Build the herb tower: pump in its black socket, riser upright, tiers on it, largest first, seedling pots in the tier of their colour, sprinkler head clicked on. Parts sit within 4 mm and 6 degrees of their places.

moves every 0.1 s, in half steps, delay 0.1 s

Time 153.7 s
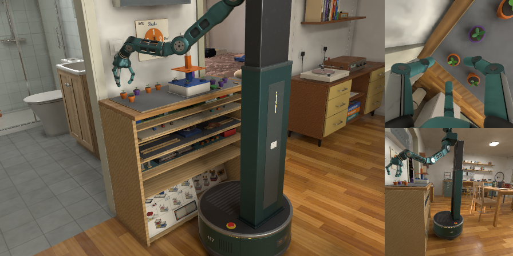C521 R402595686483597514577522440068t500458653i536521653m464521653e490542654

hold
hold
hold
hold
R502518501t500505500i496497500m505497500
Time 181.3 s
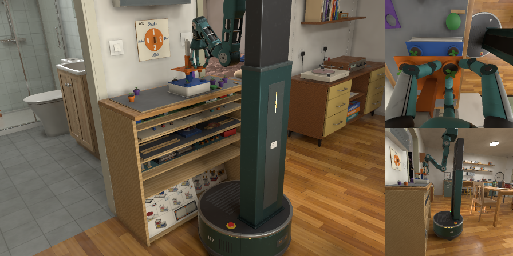C521 R512577705501600499519499402046t500470653i530517652m474515653e549558648

Ri499499500
hold
Ri498499500
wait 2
R500486500t500495500i504502500m495503500
R500470500t500490500i508505500m491505500
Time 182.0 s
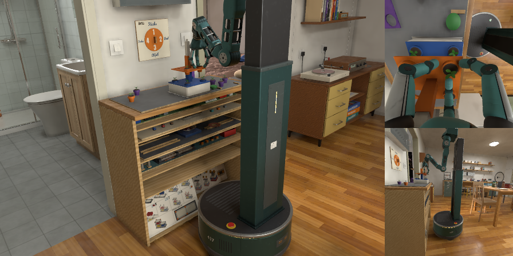C521 R512577705501600499519499402048t500468653i528516652m472516653e549558648

R500460500
R497458500
R484450497502492501500
R467440498506484502500
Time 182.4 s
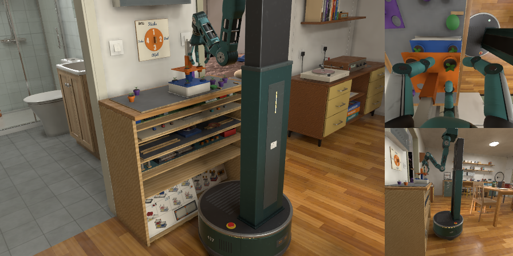C521 R511569705500600499519499402067t500458653i536521652m464521653e544557653

R442434505509474505500
R420438518513468506500
R411452547513472506500
R411472568510480504500
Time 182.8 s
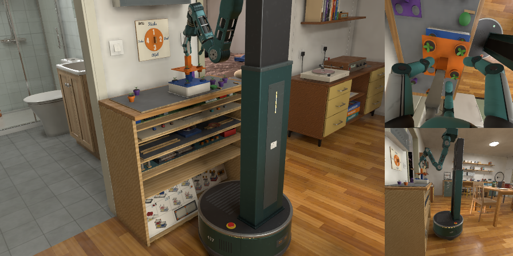C521 R498556707497600507537508407068t500458653i536521652m463521653e533553662

R403500559503482500500
R396528528495480496500
R392546490491476492500
R397554460489472491500
